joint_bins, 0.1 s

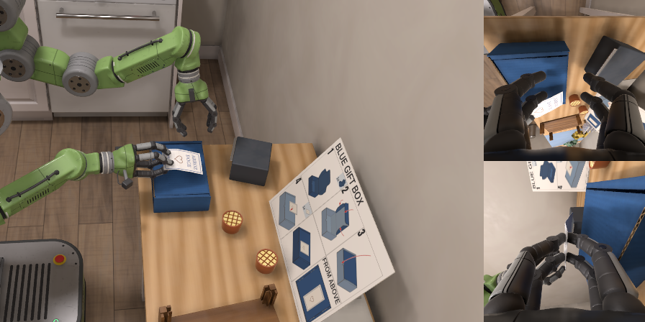R joints -33 -41 30 109 106 32 57, 496 -56 126, 99 13 -8, -8 -1 -100, 0, tips 19 -3 146, 18 8 147, -18 7 146, -18 -5 146. L joints -9 9 57 58 72 -141 -111, 589 48 145, 18 -32 -93, 98 -1 19, 57, tips 18 37 146, 18 -36 147, -18 -37 147, -18 36 146. Torso joints 717. Base. Camera 360 -1131 1264, 22 67 -71, 98 -16 14

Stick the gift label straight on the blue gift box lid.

128 129 127 127 127 128 129 0 128 128 128 128 128 128 128 128 128 128 128 128 128 129 127 128 128 129 127 116 128 128 128 128 128 128 128 128 128 128 128 128 128 128 128 128
